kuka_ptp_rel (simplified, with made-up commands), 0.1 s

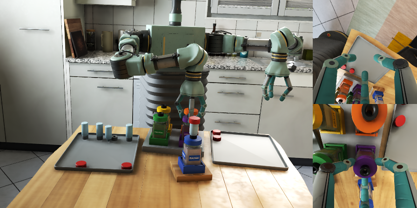R joints 78 16 -74 92 -148 129 161, 487 -36 141, 0 -1 -100, 70 71 0, 53, tips 0 -34 146, 30 18 146, -29 17 146. L joints 91 59 -82 107 -129 123 50, 442 334 209, 0 0 -100, 71 71 0, 49, tips 0 33 147, 28 -16 147, -28 -16 146. Torso joints 330. Base. Camera 1587 -380 525, -94 18 -28, 18 98 4

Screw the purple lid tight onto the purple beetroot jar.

R: PTP_REL {A1 0.30, A2 0.13, A3 -0.55, A4 0.20, A5 0.69, A6 -0.78, A7 -2.61}
R: GRIP(56.5)
R: SET_thumb({thumb_x 0.0, thumb_y -1.4, thumb_z 0.1})
R: SET_index({index_x 1.3, index_y 1.0, index_z 0.1})
R: SET_middle({middle_x -1.2, middle_y 0.8, middle_z 0.1})
L: GRIP(48.8)
